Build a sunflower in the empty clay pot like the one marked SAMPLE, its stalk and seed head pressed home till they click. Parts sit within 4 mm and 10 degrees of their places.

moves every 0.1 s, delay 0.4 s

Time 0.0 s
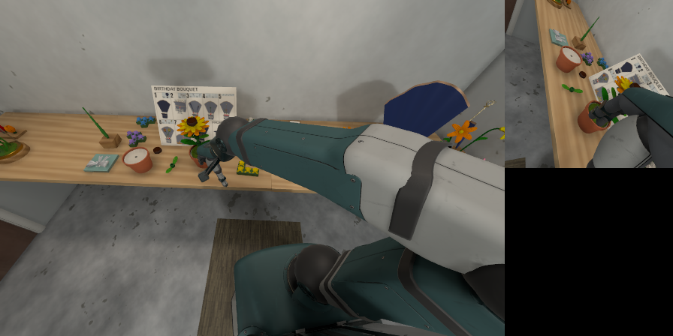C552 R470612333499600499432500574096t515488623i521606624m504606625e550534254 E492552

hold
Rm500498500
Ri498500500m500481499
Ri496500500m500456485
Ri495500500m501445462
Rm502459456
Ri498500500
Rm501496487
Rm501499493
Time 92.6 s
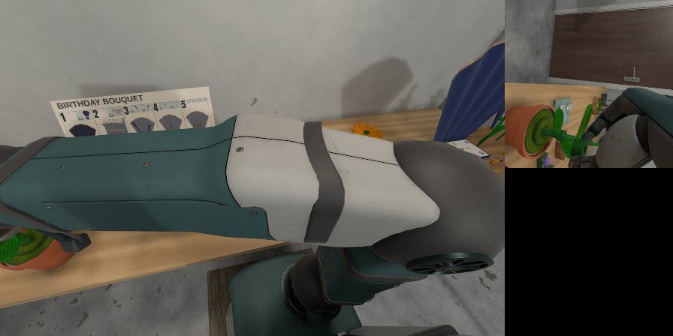C549 R397571281454570555424500435010t515529624i515564625m507544573e532533268 E488549

R461499507
R473509505
R487508503
hold
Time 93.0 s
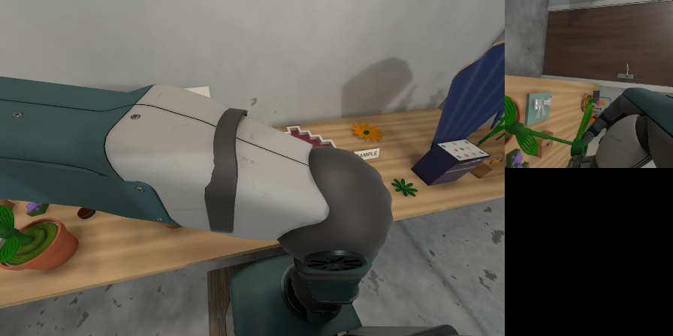C549 R382556283455570555423501436010t515529624i515564625m507544573e515536269 E488549

hold
hold
R500502501
R501504502
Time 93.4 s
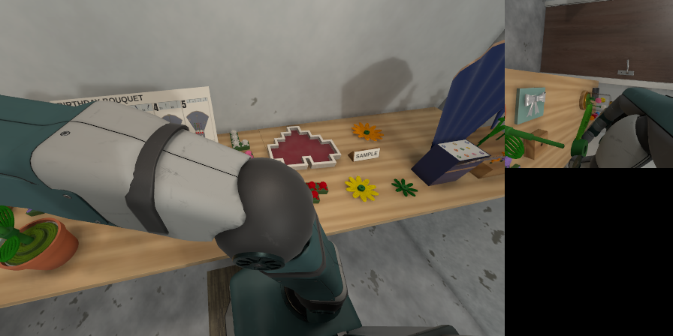C549 R372558285455570555423500437010t515529624i515564625m507544573e502540270 E488549

R501507502
R501509500
R500509500
R500510500
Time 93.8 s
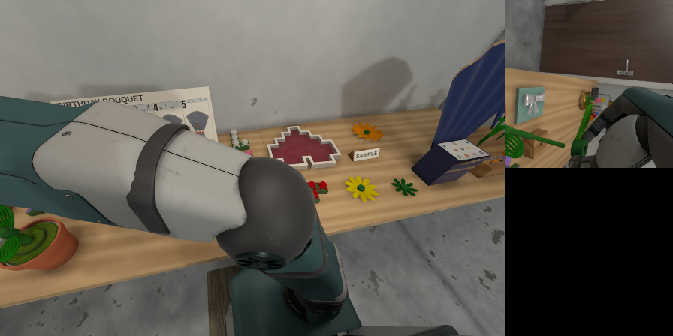C549 R372558285454570556423500437010t515529624i515564625m507544573e502540270 E488549

R500516500
R501522500
R501523500
R500520500
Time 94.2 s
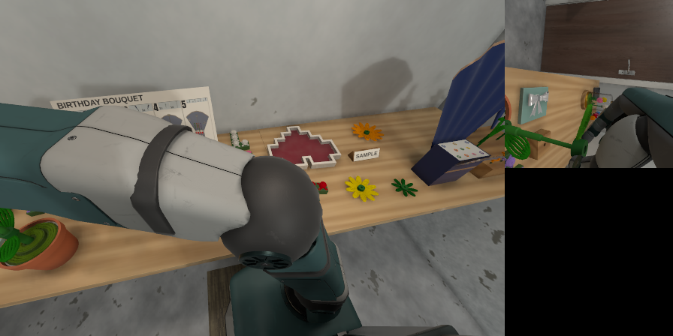C549 R372562285454569556423500437010t515529624i515564625m507544573e503540270 E488549

R500515500
R500510500
R501506500
R500507500
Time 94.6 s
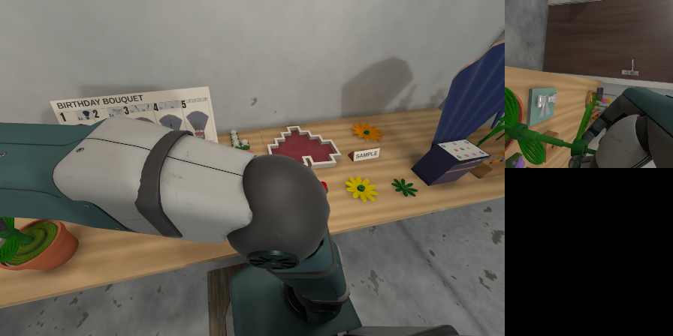C549 R372569285454569556423500437010t515529624i515564625m507544573e505539270 E488549

R500511500
R500516500
R500519500
R500518500
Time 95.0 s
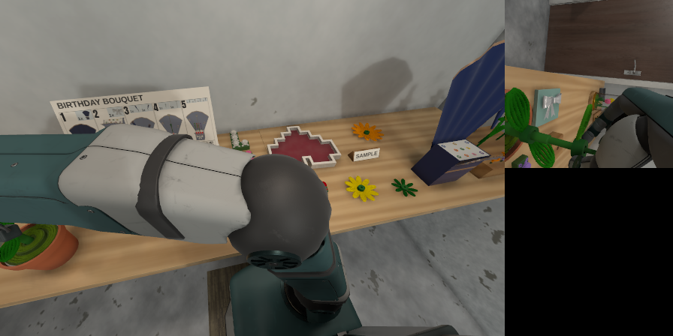C549 R372575285454569556423500437010t515529624i515564625m507544573e505539270 E488549

R500512500
hold
hold
hold
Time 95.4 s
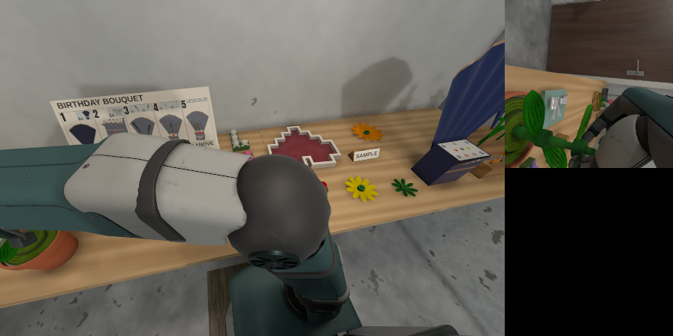C549 R372581285454569556423500437010t515529624i515564625m507544573e505539270 E488549

Ri500501500
Rt500491502i499511502
Rt500478502i499523502
Rt500465500i498534499m499500501
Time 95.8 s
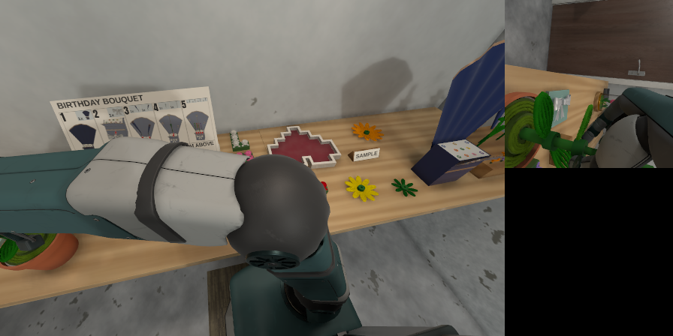C549 R372584285454569556423500437010t515529624i515564625m507544573e505539270 E488549

Rt501470498i500525498
Ri502518496
Rt500490498m500500501
hold
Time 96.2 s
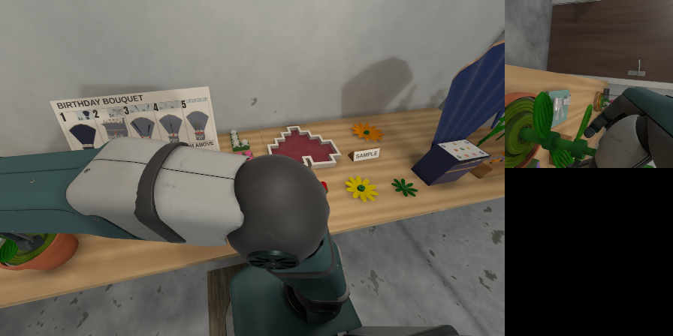C549 R372584285454569556423500437032t515515626i514581628m507544573e505539270 E488549

hold
hold
Rt500499500
hold
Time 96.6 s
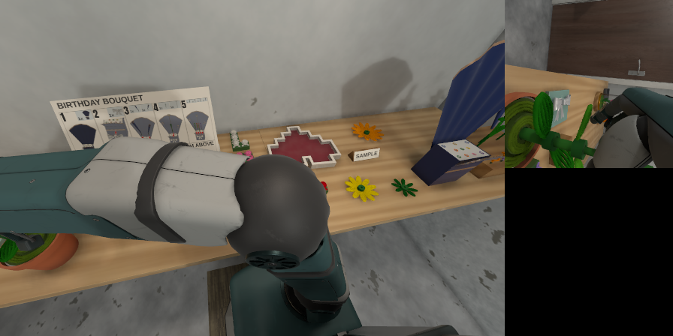C549 R372584285454569556423500437067t515490624i515601625m506544574e505539270 E488549

hold
hold
R501488500t500503501i499498500
R501475500t500512501i499489500
R501463500
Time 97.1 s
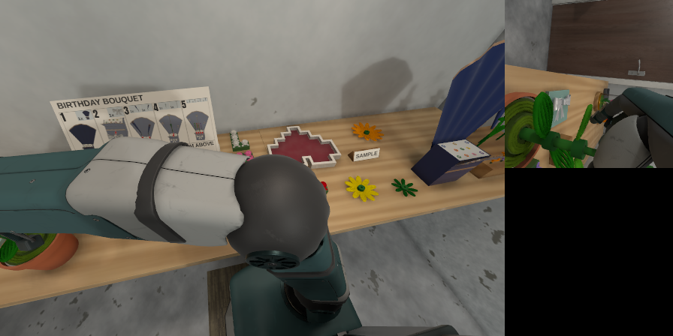C549 R372584285454569556423500437070t515487623i516601625m506544574e505539270 E488549

R500457500t500511500
R500453500t500509496i500492488
R500453502t500511490i501489483
R502452507500501500500t500513483i501490484
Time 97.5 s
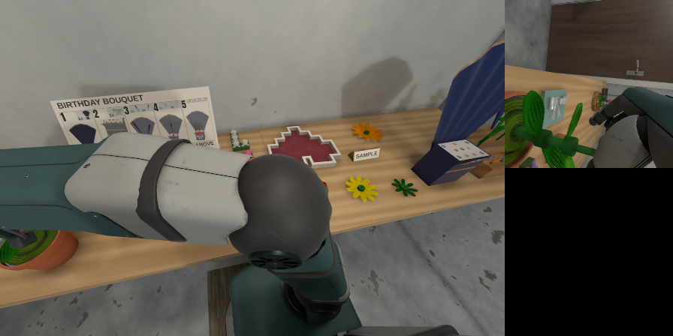C549 R372579285454569556423500437063t515492624i515596626m506544574e505539270 E488549

R506452514500503500500t501510486i502491492
R512458526499505500500t501511491i501497497
R517466537498508499500t501508497i501495500
R521475546497510498500t500500499i500497499m500500499
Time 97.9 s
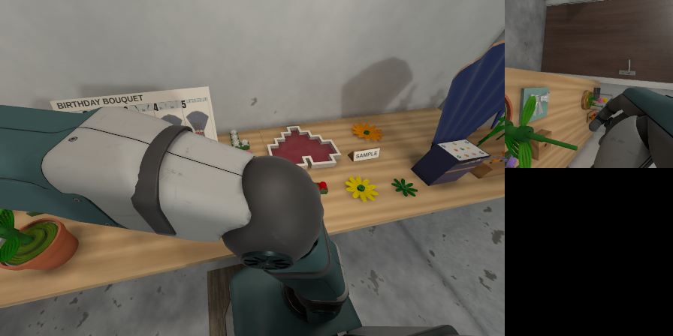C549 R372560285454570556423500437040t515507621i515581616m506544574e503540270 E488549

R523482549497511498500i500497500m500500498
R526488550496512498500t500501500i500498500m501500500
R529492550496513498500m500500501
R531495550495514498500
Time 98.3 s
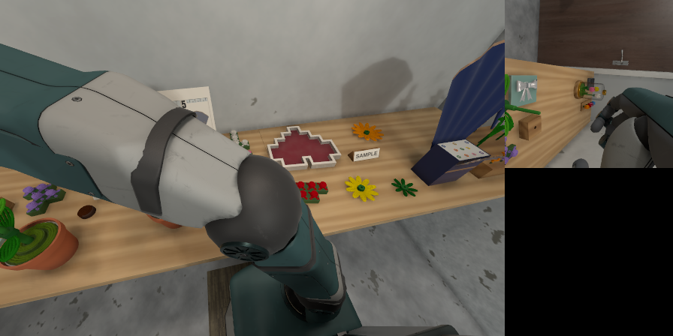C549 R377542295459571558418500442023t517521607i517574607m506544574e499541273 E488549

R532497550495514498500t500500499i500499500
R533500549495514498500i500499500m500500498
R536501548495514498500t500501500m501500500
R538502546494515498500m500500499
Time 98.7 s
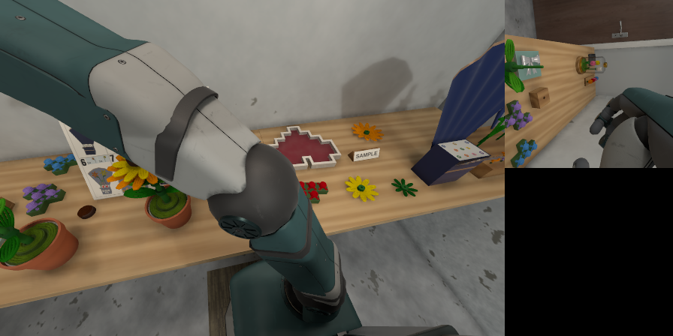C549 R388537315472575560410500457021t517521607i517571607m506544574e501541278 E488549

R539503544494516498500i500501500m500500501
R540505543494516499500
R542505542494516499500
R544506540494516500500
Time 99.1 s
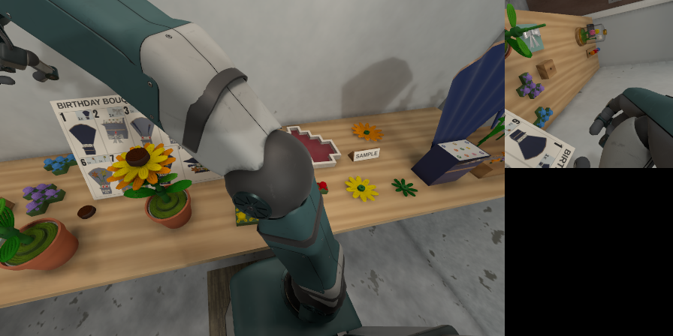C549 R402536334486580558403499477020t517522606i517570607m506544573e505540282 E488549

R544507538494517500500
R545507536494517501500
R545508535493517501500
R546509532494517501500
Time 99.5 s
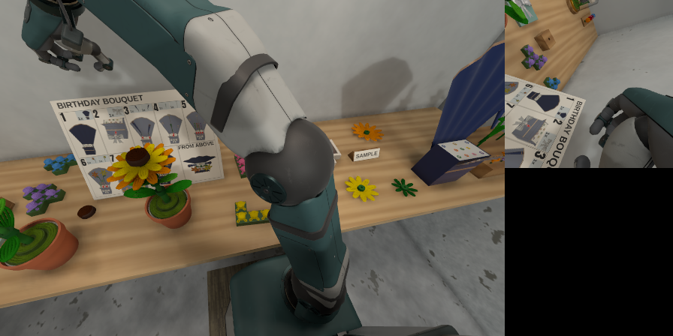C549 R419538351499586552400500500019t517523606i517570608m506544574e511539285 E488549

R547509529494517501500
R547509527494517502500
R546509525494517502500
R546510523495517503500
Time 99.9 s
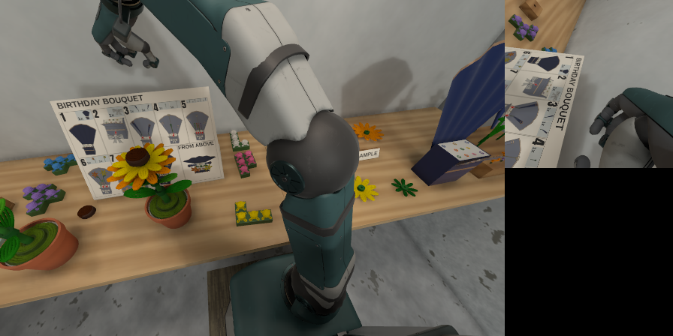C549 R437542365510590542403499524019t517523606i517571608m506544574e517537286 E488549

R546510521495517503500
R546509519495517503500
R546510517495517503500
R546510515496517504500
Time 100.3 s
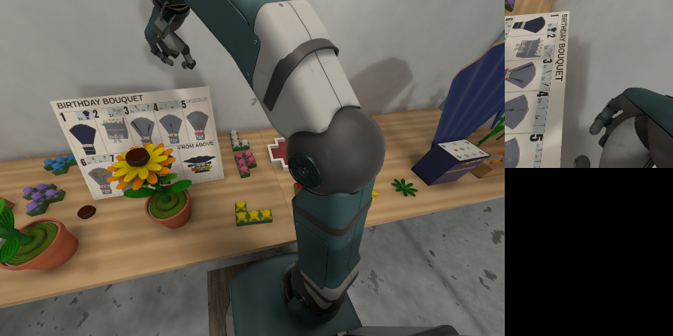C549 R456546375516594530412500547019t517523606i517571608m506544574e523536286 E488549

R546510514497517504500
R545511512497517504500
R545511511496517504500
R545511509497517504500
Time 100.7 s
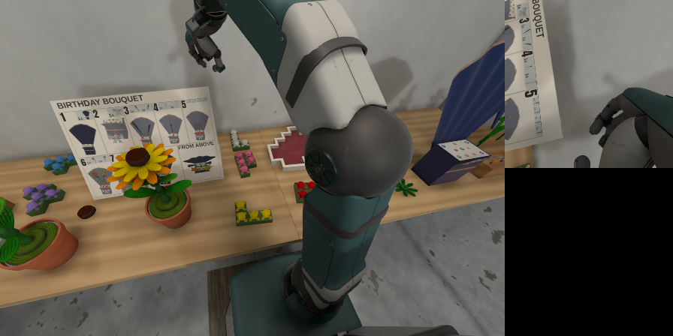C549 R475550382518597519426500568019t517523606i517571608m506544574e528535284 E488549

R545511507497517505500
R545510505498517505500
R544511504498517505500
R544511502498517505500
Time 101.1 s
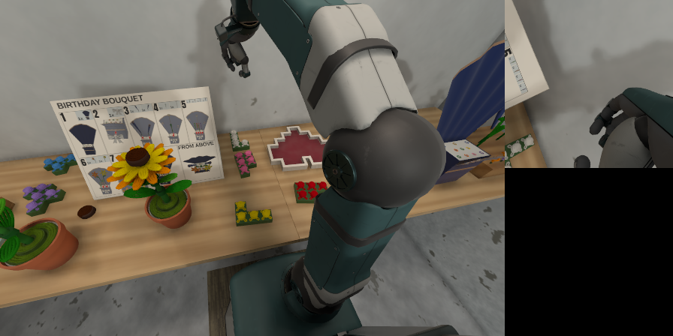C549 R492555387515598510446500584019t517523606i517571608m506544574e532534281 E488549

R544511502499517505500
R544511500499517505500
R543512499499517505500
R543512497500517505500
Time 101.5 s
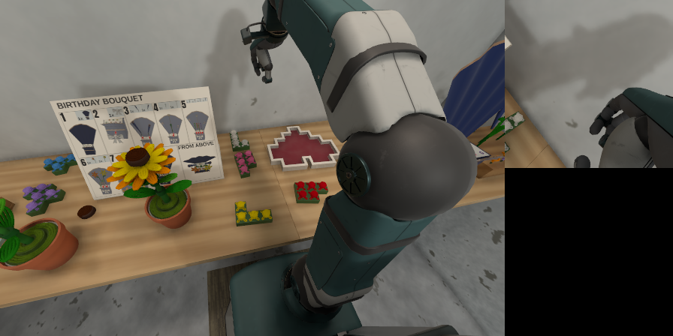C549 R510559388509600503468500595019t517523606i517571608m506544574e535533277 E488549

R543512495500517505500
R542512493500517505500
R542512493501517505500
R542513492501517505500
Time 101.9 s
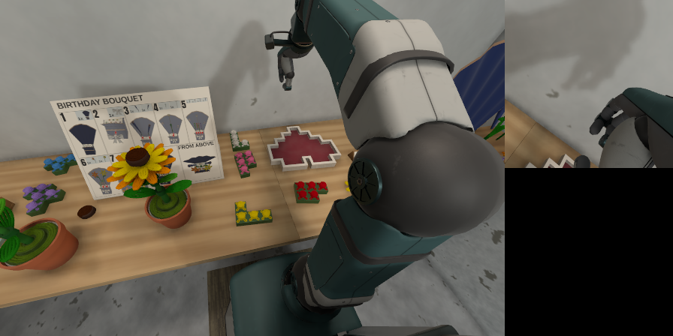C549 R526564388501600500493500600019t517523606i517571608m506544574e536533274 E488549

R542513491501517505500
R542513489502517505500
R541513488502517504500
R541513486503517504500
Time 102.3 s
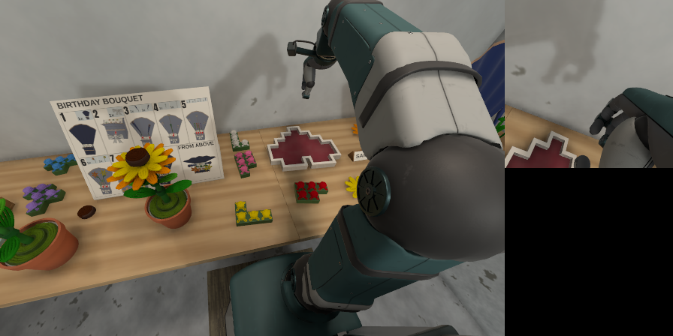C549 R543570386493600501519500598019t517523606i517571608m506544574e537533269 E488549

R541514485503517504500
R540514483503517504500
R539514482503517504500
R539514480503518504500
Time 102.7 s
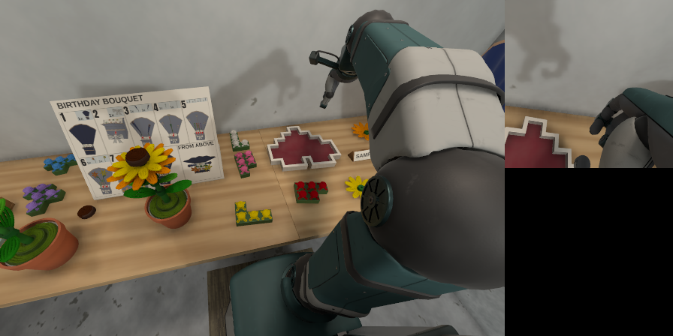C549 R559575382486599506542500591019t517523606i517571608m506544574e536533265 E488549

R539515479504518504500
R539516477504517503500
R539516476504517503500
R538516474504517503500
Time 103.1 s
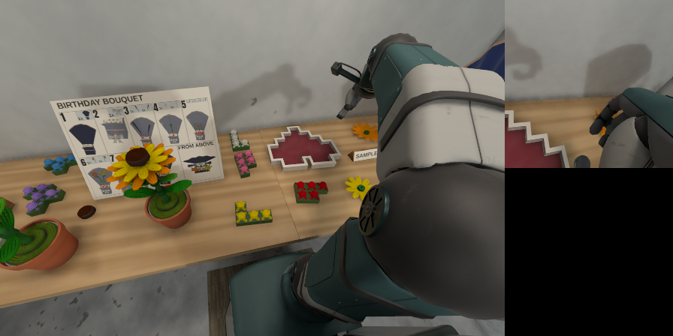C549 R574581376482597515564500577019t517523606i517571608m506544574e534533261 E488549

R538516473505517502500
R537517471505517502500
R537518469505517502500
R537519467505517501500
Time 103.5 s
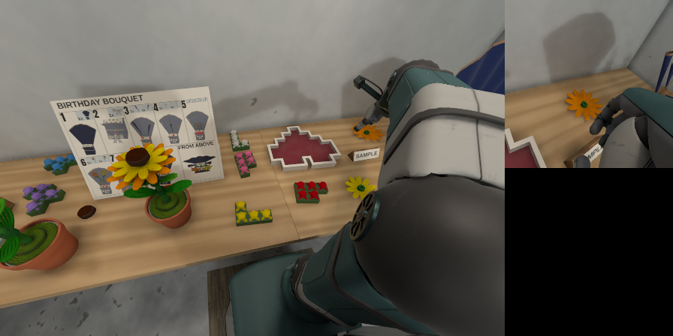C549 R589588367481595525581500558019t517523606i517571608m506544574e531534259 E488549

R536520466505517501500
R536521463505518501500
R536522461504518500500
R535524459503517500500
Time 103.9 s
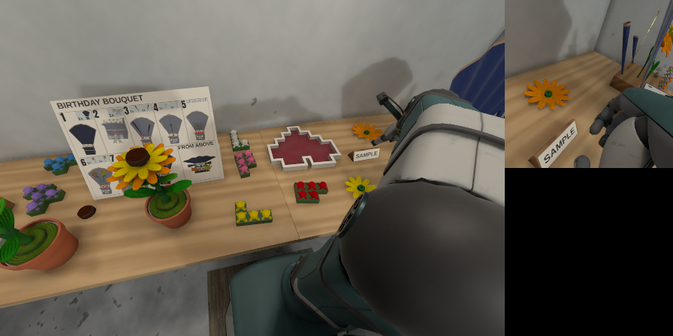C549 R604595357485592536593500536019t517523606i517571608m506544574e528534258 E488549

R531523462502515500500
R521515474501509499500
R509506488
hold
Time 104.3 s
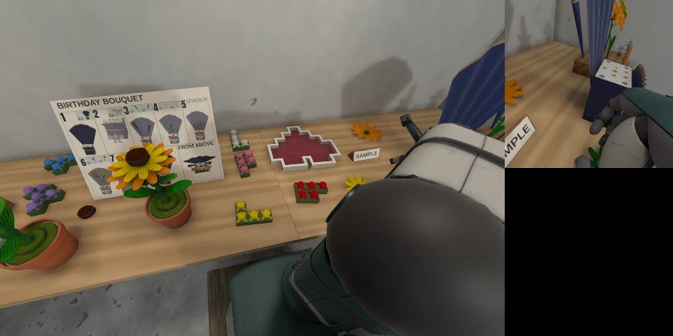C549 R618603343494589546599500512019t517523606i517571608m506544574e526534259 E488549

hold
hold
R501500499
hold
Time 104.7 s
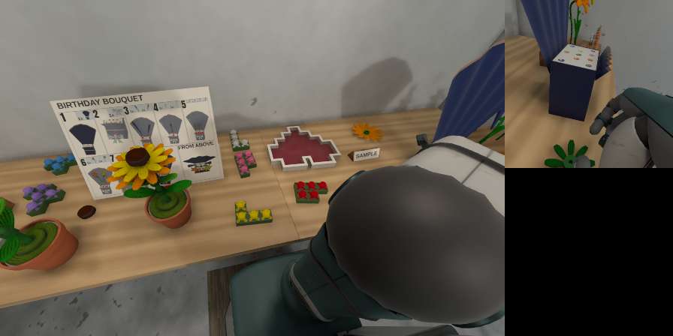C549 R626609333501588548600500498019t517523606i517571608m506544574e527534262 E488549

hold
R501500500
hold
hold
hold
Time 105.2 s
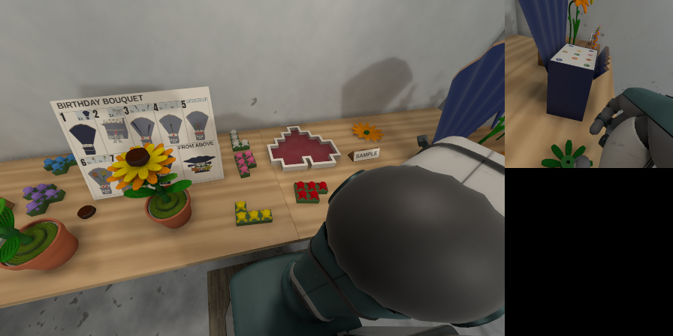C549 R627610332501588548600500498019t517523606i517571608m506544574e527534262 E488549

R505507493500502500500
R509513487500504500500
R507511490
hold
R501500499500501500500
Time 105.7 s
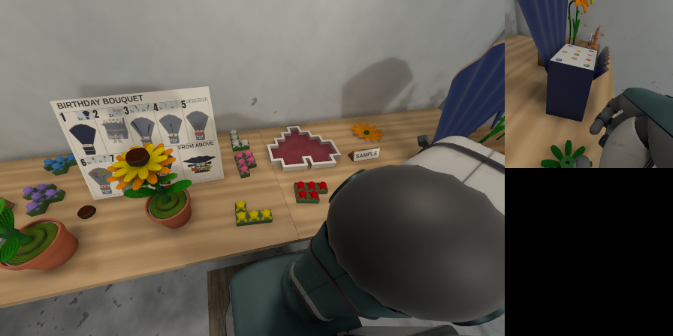C549 R627610332501588548600500498019t517523606i517571608m506544574e527534262 E488549

hold
R500500499
R500501501500500500500
R500508508500498500500
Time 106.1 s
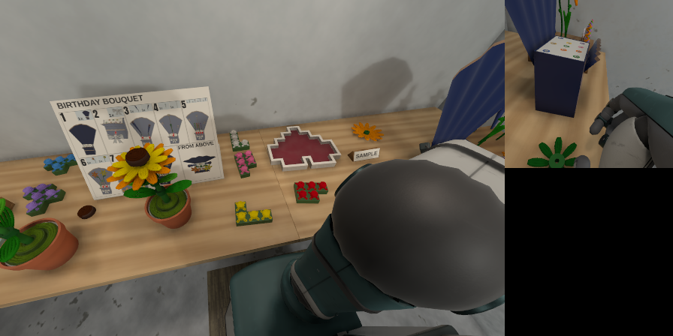C549 R630613329503588548600500494019t517523606i517571608m506544574e528533263 E488549

R500516516500496500500
R500524521500495500500
R500528520500496500500
R500526513500497500500
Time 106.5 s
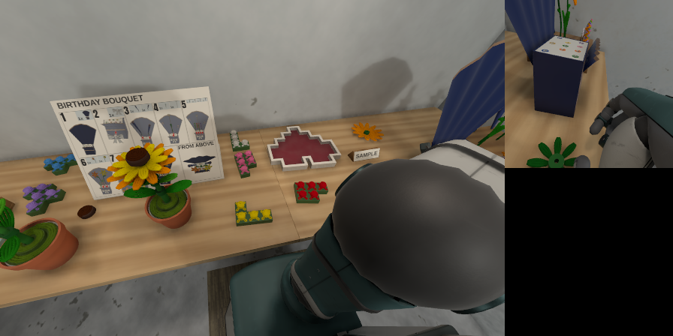C549 R630614329503588548600500494019t517523606i517571608m506544574e529533263 E488549

R499521505
R499511501
hold
R500501500
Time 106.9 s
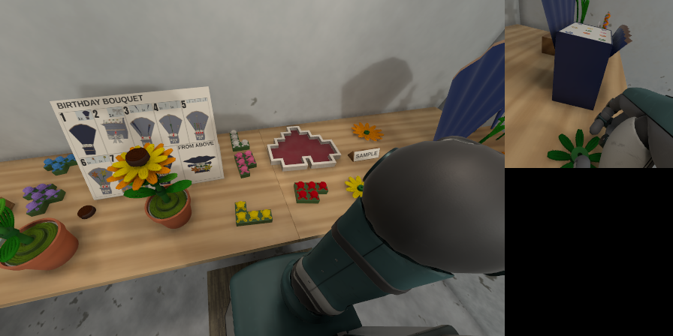C549 R630624337500588548600500500019t517523606i517571608m506544574e537533268 E488549

hold
Rt500505500i500495500
hold
hold
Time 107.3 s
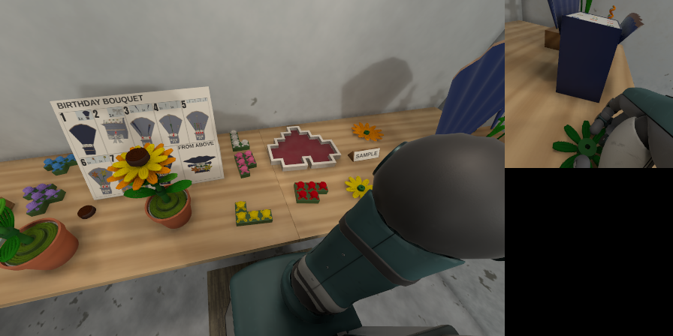C549 R630628337500588548600500501019t517523606i517570607m506544574e540533270 E488549

Ri501495500
hold
Rt500502500i500495500
Rt500503500i500495500
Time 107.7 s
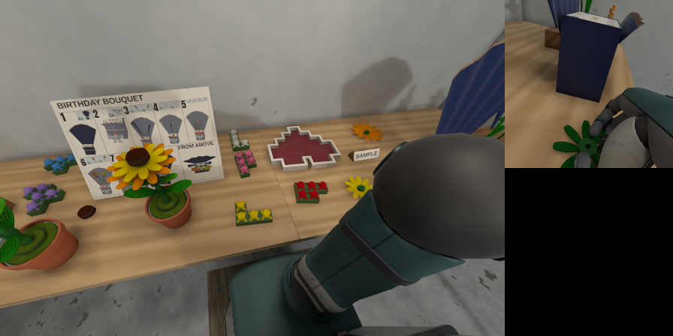C549 R630628337500588548600500501013t517527606i517566607m506544574e540533270 E488549

Rt500503500i500495500
Rt500499500i500499500
Ri500499499m500500498
hold
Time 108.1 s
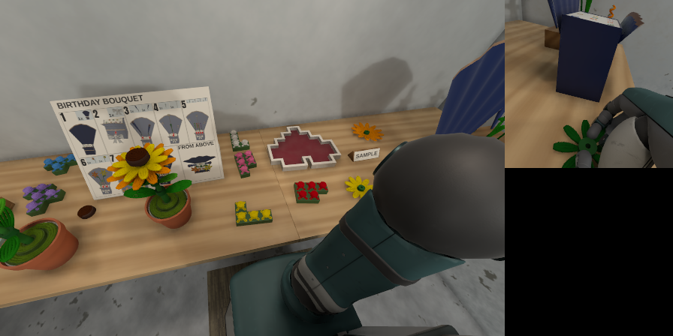C549 R630628337500588548600500501009t517529606i518562608m506544574e540533270 E488549

Rt500502499i500498499m500500497
Rt500503500
hold
hold
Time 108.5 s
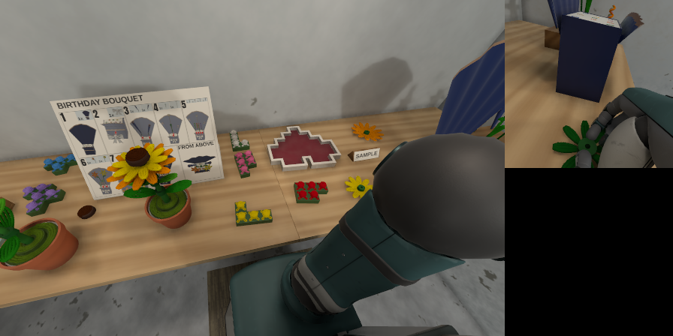C549 R630628337500588548600500501009t518529606i518561608m506544573e540533270 E488549

R500489500
R500476501
R500466501
R499463501
R496456505500498500500
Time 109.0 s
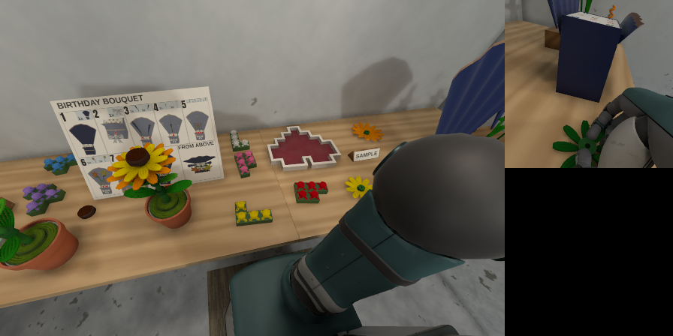C549 R630628337500588548600500501007t518530607i518561608m506544571e540533270 E488549

R491451511500497500500
R484451518500494500500
R478454524500492500500
R473459529500490500500
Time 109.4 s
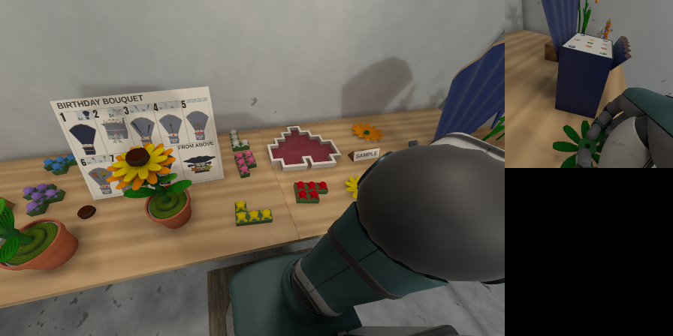C549 R629616338500588548600500501007t518530607i518561608m506544571e534533266 E488549

R468463533500489501500
R464467535500488501500
R462470535501487500500
R459474535501487500500
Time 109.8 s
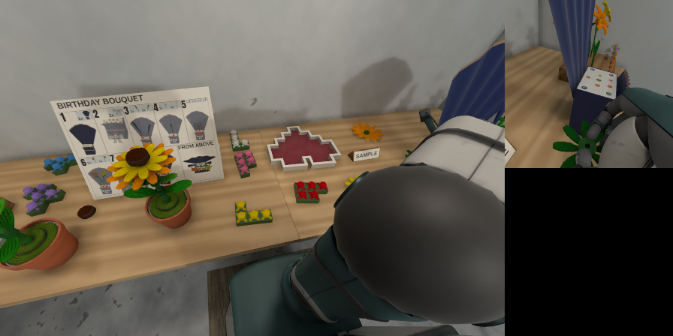C549 R623595344496588548600500509007t518530607i518561608m506544571e528534261 E488549

R456476535500487501500
R454478534500486501500
R452480533500486500500
R449482531501486500500
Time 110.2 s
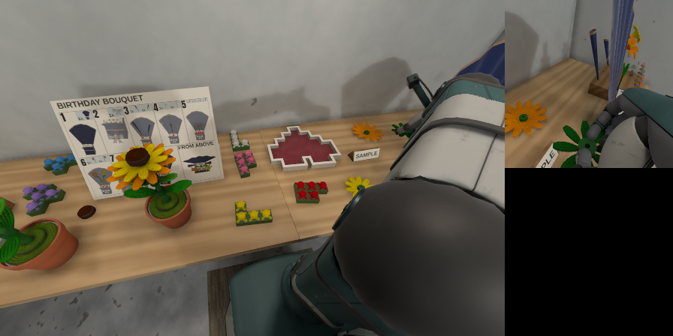C549 R610581357489588546597500525007t518530607i518561608m506544571e528534258 E488549

R448483529501486501500
R447484528500486501500
R446485526500486501500
R444486524501486501500
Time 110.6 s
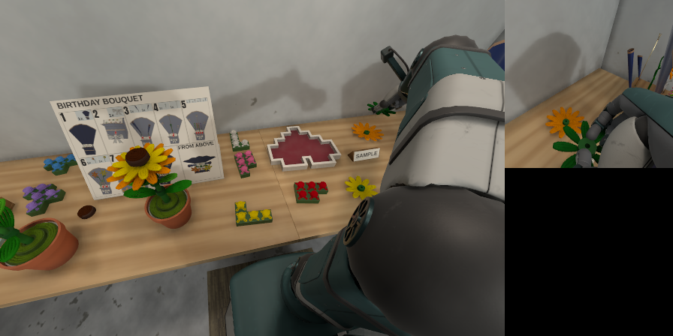C549 R592571370480588543590500543007t518530607i518561608m506544571e530534258 E488549

R443486521501486501500
R442488518500486501500
R441489516500486501500
R440489513501486501500
